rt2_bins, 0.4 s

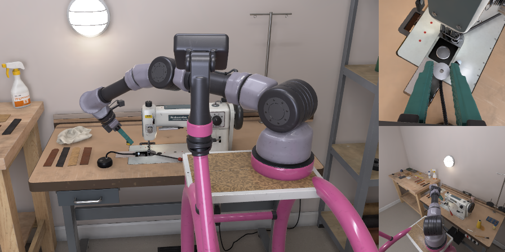R 781 384 79, 24 -52 -82, -91 -42 0, 24. Camera -789 279 822, 91 -9 -40, -10 -100 0

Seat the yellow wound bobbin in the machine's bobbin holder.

0 131 123 125 128 128 131 189
